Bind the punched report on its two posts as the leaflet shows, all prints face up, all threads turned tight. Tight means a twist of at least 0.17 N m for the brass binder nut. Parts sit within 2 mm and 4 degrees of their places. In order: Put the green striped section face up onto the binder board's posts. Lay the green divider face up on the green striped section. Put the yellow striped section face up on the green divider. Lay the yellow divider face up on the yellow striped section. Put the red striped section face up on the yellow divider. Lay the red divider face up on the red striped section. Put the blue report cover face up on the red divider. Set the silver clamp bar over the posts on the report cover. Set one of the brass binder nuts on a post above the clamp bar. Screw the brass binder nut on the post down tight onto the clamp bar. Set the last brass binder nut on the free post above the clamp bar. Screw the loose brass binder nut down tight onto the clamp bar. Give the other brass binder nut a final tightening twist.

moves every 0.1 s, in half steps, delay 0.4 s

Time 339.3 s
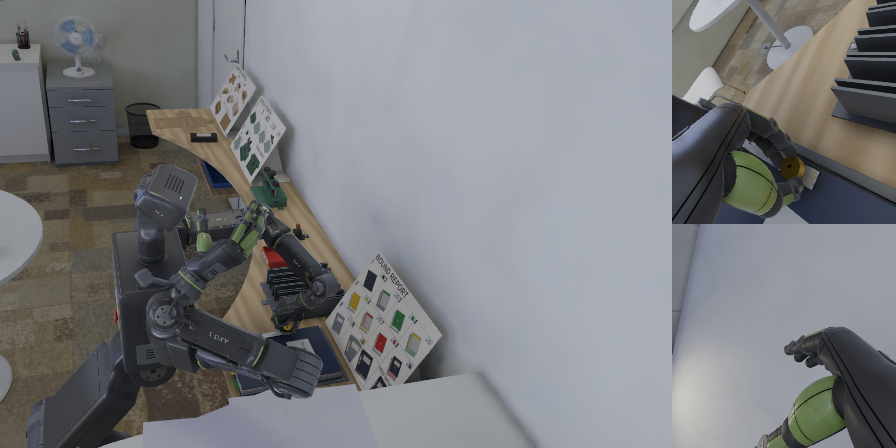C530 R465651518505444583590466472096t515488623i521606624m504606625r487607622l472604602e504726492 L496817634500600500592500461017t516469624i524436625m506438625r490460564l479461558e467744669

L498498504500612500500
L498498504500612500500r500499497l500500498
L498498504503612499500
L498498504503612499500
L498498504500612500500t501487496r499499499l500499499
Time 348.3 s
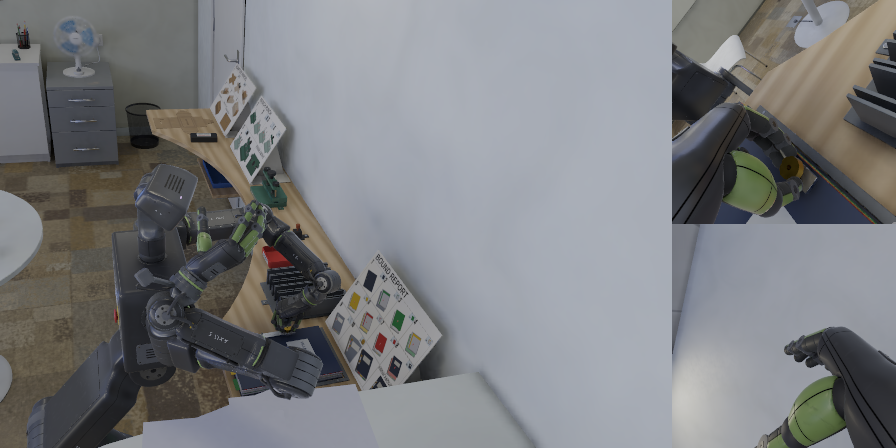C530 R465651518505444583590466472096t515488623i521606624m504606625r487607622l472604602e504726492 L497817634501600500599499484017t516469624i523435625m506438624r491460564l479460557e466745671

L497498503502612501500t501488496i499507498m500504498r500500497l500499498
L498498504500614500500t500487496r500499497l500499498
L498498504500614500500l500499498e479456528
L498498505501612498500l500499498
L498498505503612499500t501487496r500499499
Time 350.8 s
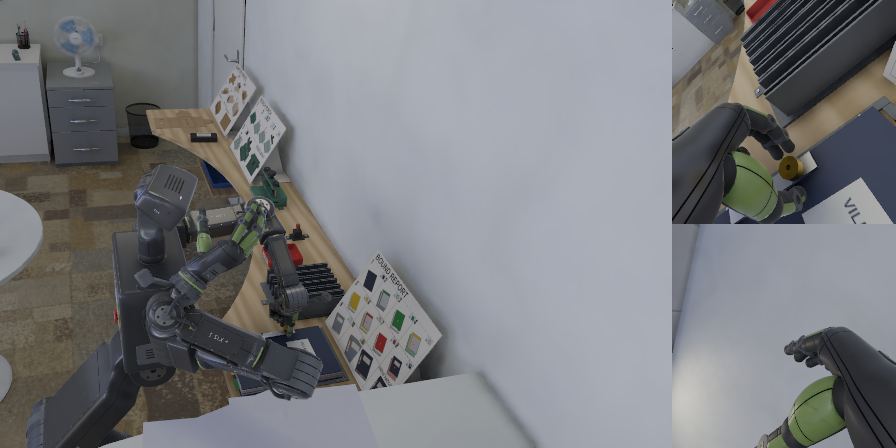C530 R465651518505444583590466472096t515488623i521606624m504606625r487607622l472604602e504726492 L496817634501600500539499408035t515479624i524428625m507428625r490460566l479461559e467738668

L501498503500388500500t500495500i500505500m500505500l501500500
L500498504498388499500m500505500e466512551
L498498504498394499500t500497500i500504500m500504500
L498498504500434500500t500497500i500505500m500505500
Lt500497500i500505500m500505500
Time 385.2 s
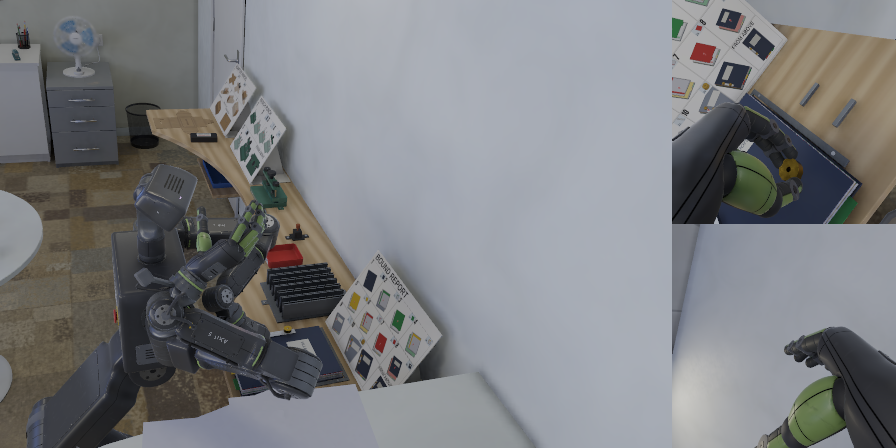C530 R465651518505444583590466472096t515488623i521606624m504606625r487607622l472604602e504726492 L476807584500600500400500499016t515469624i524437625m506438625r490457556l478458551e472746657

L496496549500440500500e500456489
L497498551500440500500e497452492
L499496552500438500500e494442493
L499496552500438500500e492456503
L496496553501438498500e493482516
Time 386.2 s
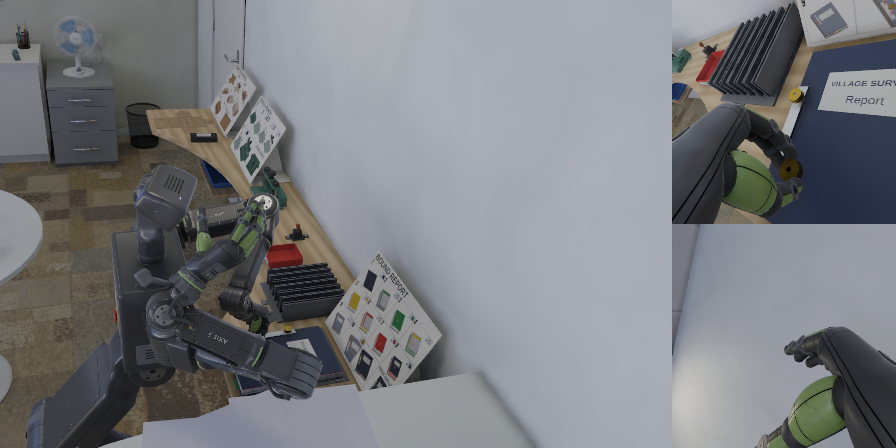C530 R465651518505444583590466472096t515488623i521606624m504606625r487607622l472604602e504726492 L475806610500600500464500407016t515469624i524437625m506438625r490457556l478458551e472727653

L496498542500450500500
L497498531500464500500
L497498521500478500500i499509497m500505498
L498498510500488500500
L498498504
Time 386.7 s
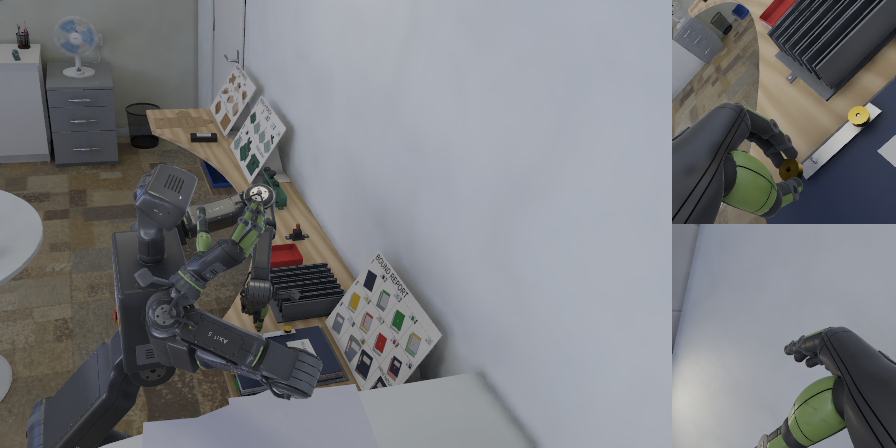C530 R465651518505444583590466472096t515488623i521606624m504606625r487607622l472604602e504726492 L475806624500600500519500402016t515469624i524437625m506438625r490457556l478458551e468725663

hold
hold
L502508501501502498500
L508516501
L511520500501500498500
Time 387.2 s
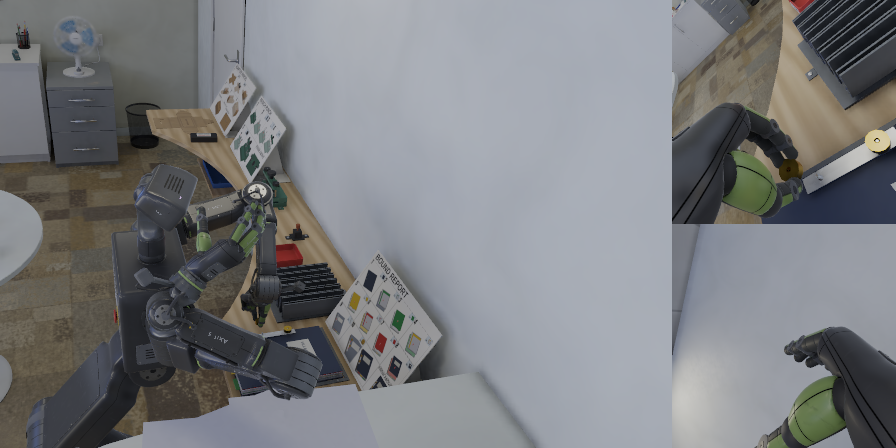C530 R465651518505444583590466472096t515488623i521606624m504606625r487607622l472604602e504726492 L475806628500600500535500406016t515470624i524438625m506438625r490457556l478458551e466726668

L510518502
L506518501501500498500
L502516501
L499508502501500498500
hold
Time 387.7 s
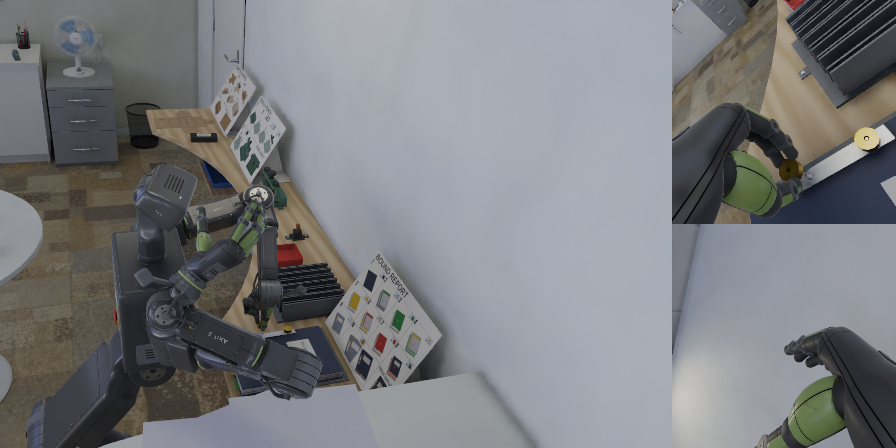C530 R465651518505444583590466472096t515488623i521606624m504606625r487607622l472604602e504726492 L477810628501600500534500406016t515470624i524438625m506438625r490457556l478458551e467728667

hold
L497498501
L497502501
L497504501
L498506499
L498506499
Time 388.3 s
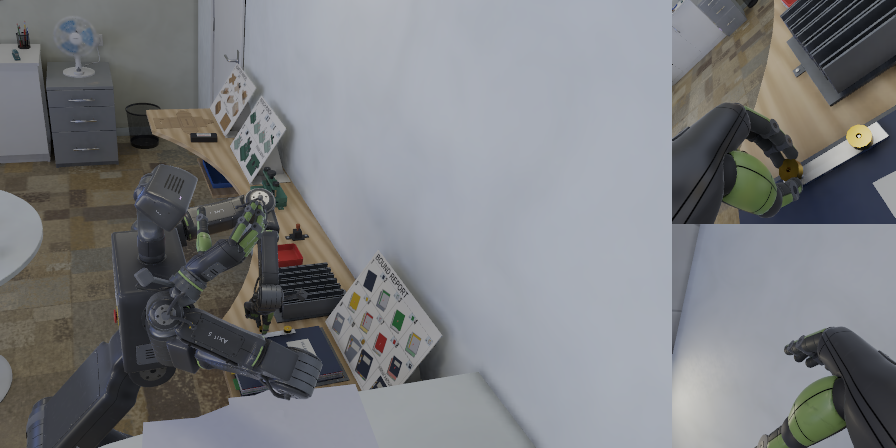C530 R465651518505444583590466472096t515488623i521606624m504606625r487607622l472604602e504726492 L478813628501600501534501406016t515470624i524438625m506438625r490457556l478458551e468730666

L497506501
L497506501
L497506501
L497504501499498502500
L497504501
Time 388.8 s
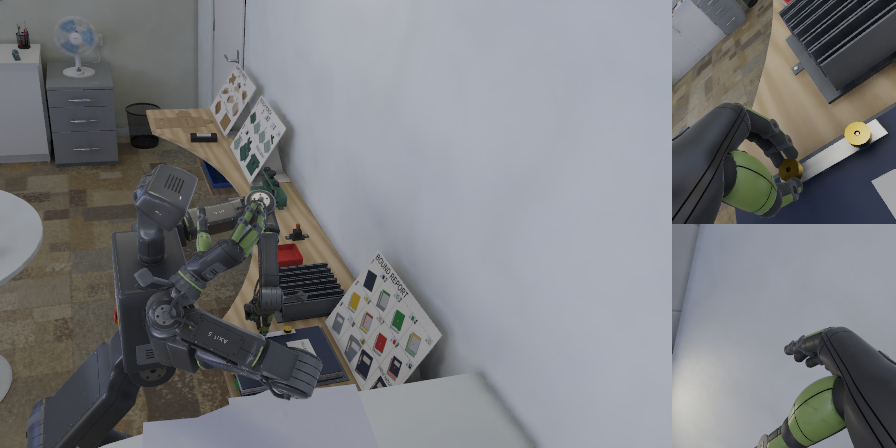C530 R465651518505444583590466472096t515488623i521606624m504606625r487607622l472604602e504726492 L478814628501600501534501406016t515470624i524438625m506438625r490457556l478458551e468731665

L499506502500500500500
hold
L497498501
hold
Lt503487497i498509497m500504499
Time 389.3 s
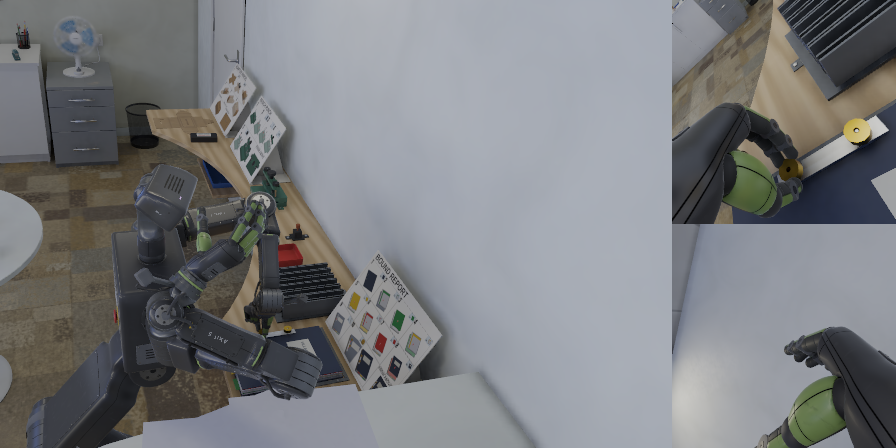C530 R465651518505444583590466472096t515488623i521606624m504606625r487607622l472604602e504726492 L478816628500600501535501406016t514469624i524438625m506438625r490457556l478458551e468732665

hold
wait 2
L499500502500548500500
L501500503499596502500
L501500503499614502500
L500500504502614501500e482484531
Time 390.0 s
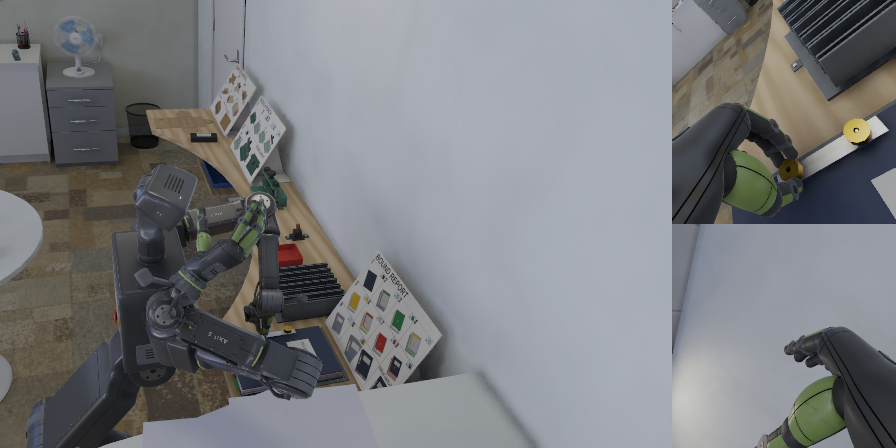C530 R465651518505444583590466472096t515488623i521606624m504606625r487607622l472604602e504726492 L478816628501600501535501406016t515470624i524438625m506438625r490457556l478458551e468732665

L500500504502614501500
L503500503500614500500t501489497i499506498m500502499
L501500503500614500500t500496499i500502499m500501500e438490584
L500500504500606500500t499500500i500498500m500498500e420506600
L500500504501566498500t499503500i500496500m500496500
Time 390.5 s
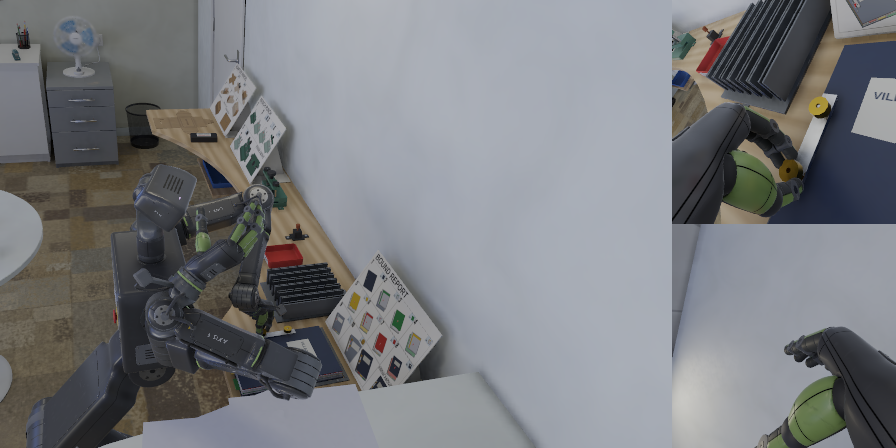C530 R465651518505444583590466472096t515488623i521606624m504606625r487607622l472604602e504726492 L478816628500600500457500410016t516470625i524438625m506439625r490457556l478458551e466728668

Lt499504500i500495500m500494500
Lt499510499i500489500m500488500r500502504l500502504
Lt499508499i500491500r500501503l500501503
Lt500505500r500502506l501502506
L499498502500500500500t500501500r500500504l501500503
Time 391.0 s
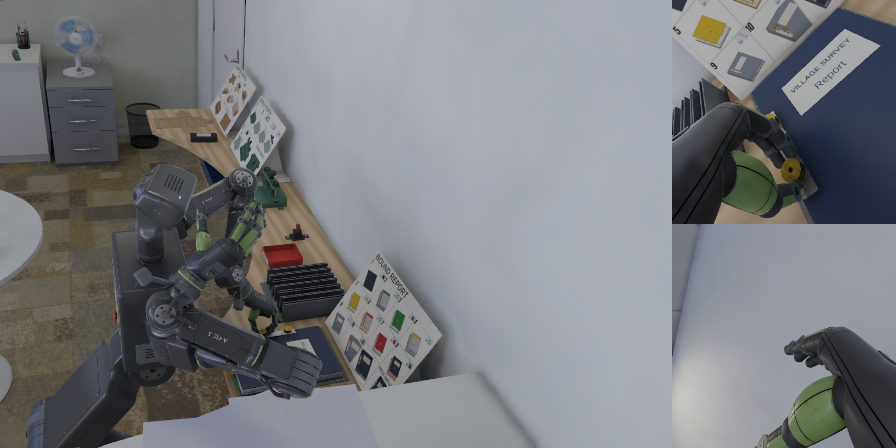C530 R465651519505444583590466472096t515488623i521606624m504606625r487607622l472604602e504726492 L478816628500600500402500481021t516473625i524436625m506437625r490457556l478458551e451724687

L497498501500474500500r500500504l500500503
L495498498498428499500t500499500i500500501r500500502l500500502
L494498495498396499500r500500502
L497498497500386500500r500500502
L498498499500386500500l501500501e546530437
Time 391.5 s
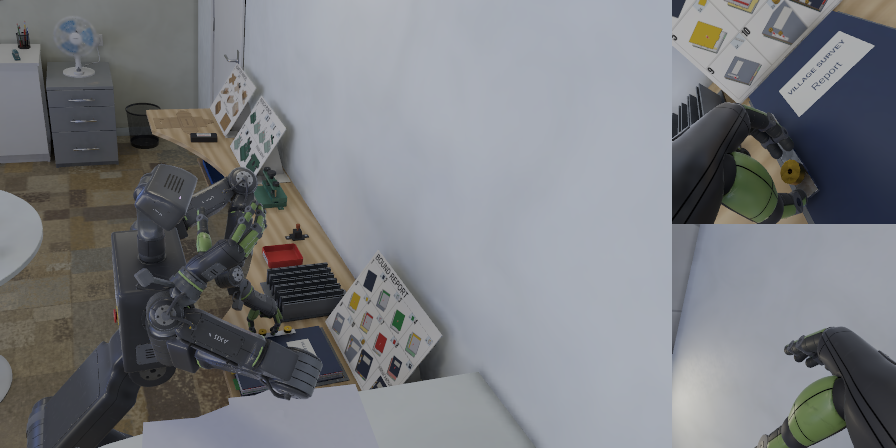C530 R465651518505444583590466472096t515488623i521606624m504606625r487607622l472604602e504726492 L478816628500600500402500482041t515482624i524426625m506426625r490459562l478460556e451724687

L497498501501386498500r500501501e534520448
L499498502501386498500r500501501e522520466
L497498501498386499500e513508475
L500498500498386499500
L500498500498386499500e497516507
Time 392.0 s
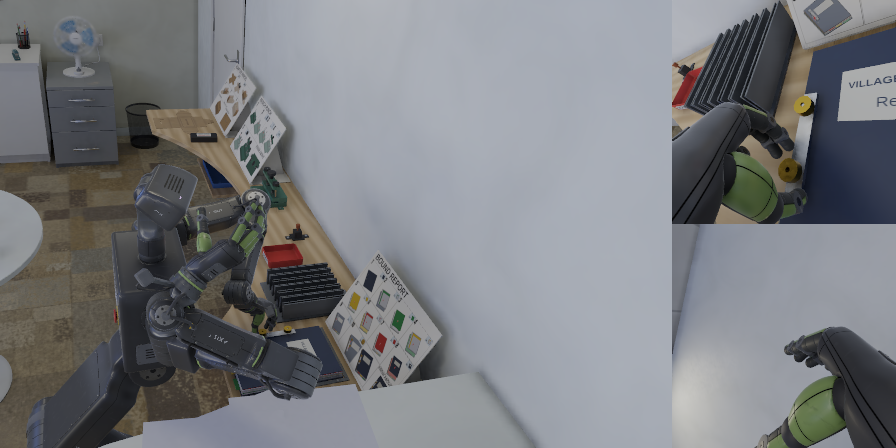C530 R465651518505444583590466472096t515488623i521606624m504606625r487607622l472604602e504726492 L478816628500600500453499412040t515481624i524426626m506425625r490459565l478461559e464735673

L498498504500386500500e492498514
L500498504498386499500
L501498503498388499500t500497500i500503500m500501500e478512539
L501498503498388499500t501492499i500505499m500503499r500500498l500500499
L500500504498386499500t500498500i500502500m500501500r500500499l500500501
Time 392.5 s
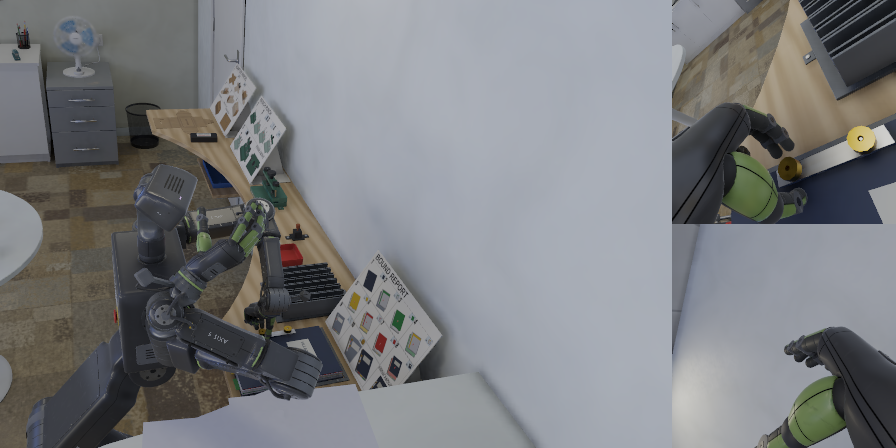C530 R465651518505444583590466472096t515488623i521606624m504606625r487607622l472604602e504726492 L478816628500600500557500418040t515481624i524426626m506425625r490460566l479460559e467740669

L498502504498386499500t500494499i500504499m500504499r500500499l500500499
L498498504500414500500t499502500i500499500m500501500r500500501l500500501
L497498503500460500500
Lt500503501m500500501
L498498499m500500501
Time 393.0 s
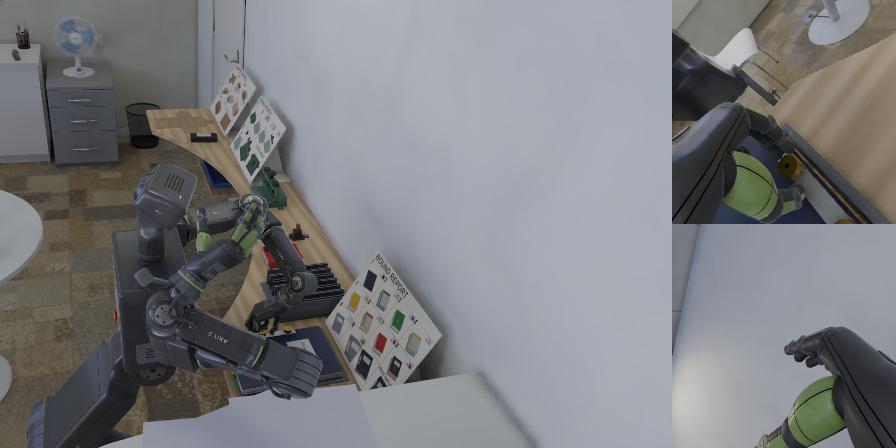C530 R465651518505444583590466472096t515488623i521606624m504606625r487607622l472604602e504726492 L479816628500600500599500513032t516476624i524429625m506427625r490460565l479461559e460742680

hold
hold
L491500500t500494500i500504500m500505500
L487500499500502500500
L491500500t500494500i500505500m500505500
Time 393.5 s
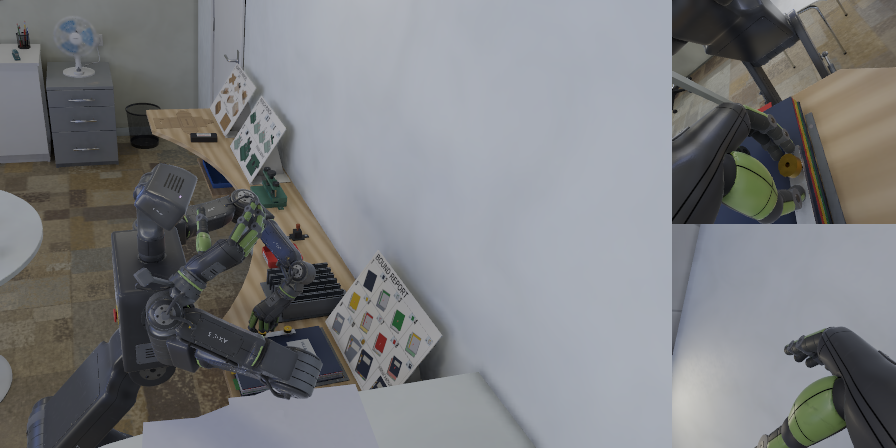C530 R465651518505444583590466472096t515488623i521606624m504606625r487607622l472604602e504726491 L479816628500600500586500551034t515478624i524429625m506429625r490460566l478461560e454743687

L496498500501502498500t500495500i500505500m500505500
L497498501500504500500t500498500i500505500m500505500
L497498501500512500500t500500499i500505500m500505500
L497500501500550500500i500505500m500501499e529492469
L500498500500590500500t500497499i500501500m500501499
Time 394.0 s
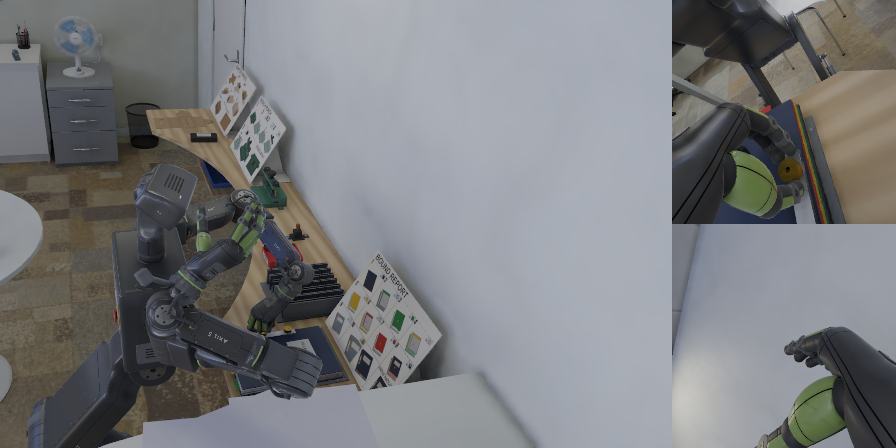C530 R465651518505444583590466472096t515488623i521606624m504606625r487607622l472604602e504726492 L478816628500600500587500550024t515472625i524433625m506434625r490460566l478461560e453743687

L501498498500608500500t500491498i499502499m500503498r500500499l501500499
L500498500500612500500t501486497i499504498m500506498r500500497l501500497
L499498502502614501500t500487497i499507498m500507498
L499498502502614501500t500490498r500500497l501500497e528478453
L499498502502612501500t500492498i499506498m500506498r500500497l500500498
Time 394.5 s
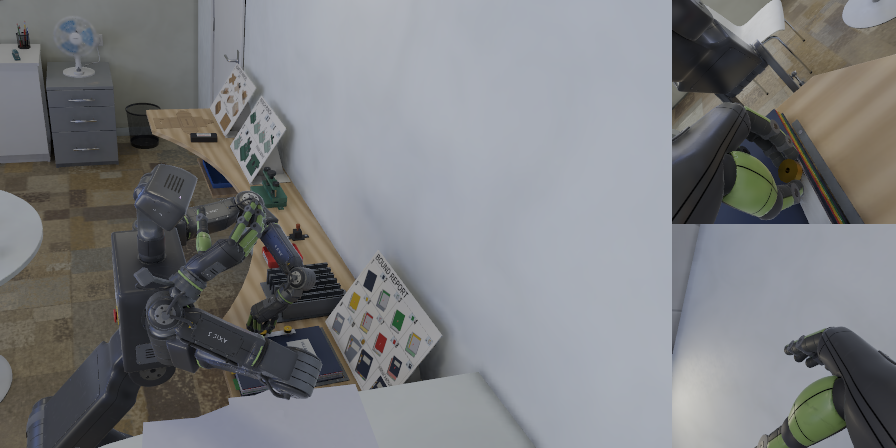C530 R465651518505444583590466472096t515488623i521606624m504606625r487607622l472604602e504726491 L478816628500600500599500514019t515472624i524438626m506437625r490460566l478461560e459742681

L499498502500612500500t501491498l500500498
L499498502500612500500t501489497i499506498m500507497r500500497l500500498
L500498500501612498500t501487496i499507498l500499498e499464493
L500498500503612499500m500508497r500499497l500499498
L499498502502612501500l500499498e483474523
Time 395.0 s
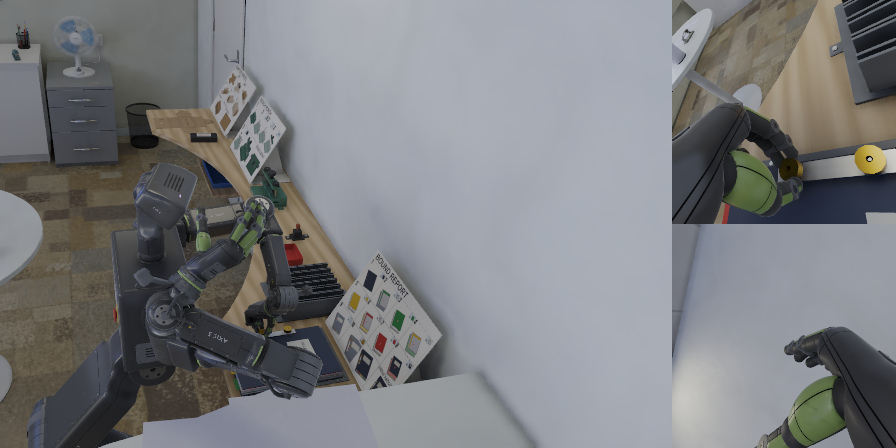C530 R465651518505444583590466472096t515488623i521606624m504606625r487607622l472604602e504726492 L478816628500600500559500419016t515469624i524437625m506438626r490460562l479460556e467737668

L499498502500612500500t502487496l500499498e471480546
L499498502500612500500m500507497r500499499
L498498499500610500500e443480573
L498498499502602501500t501489497i498505498m500505498e424508595
L498496499500566500500t500496499i499502499m500502499e438520571
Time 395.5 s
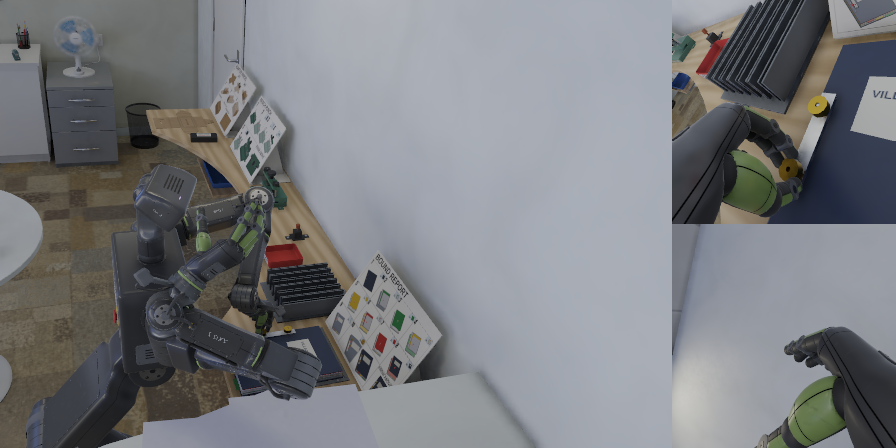C530 R465651518505444583590466472096t515488623i521606624m504606625r487607622l472604602e504726492 L478816628500600500456500410016t515469624i524438625m506438625r490459558l478459553e466729669

Lt500501500i500499500m500499500r500501500e471520531
L498498499t499503500i501498500m500497500
L498498499501492498500t499505500i500496500m500496500e502516505
L500498500501454498500t500510500i500491500m500490500r500500503l500501501
L499500502500410500500t500507500i499493500m500490499r500501504l501502506e561548442
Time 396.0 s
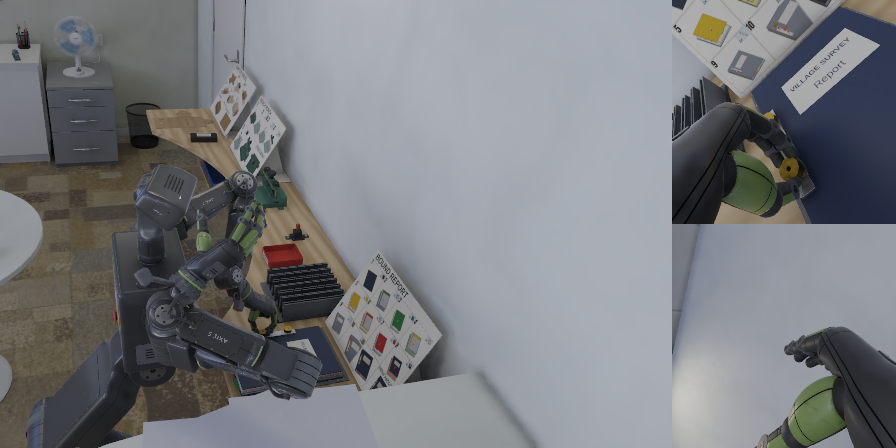C530 R465651518505444583590466472096t515488623i521606624m504606625r487607622l472604602e504727491 L477816628499600500402500480017t516469624i524437625m506438625r490459557l478459551e451727688

L500500500498390499500m500495500r500500507e566544426
L500498500500386500500l500501502e559518421
L498496499500386500500l500500502e550484422
L497496501501386498500m500501500r499500502e534490443
L499498502501384498500t500499500
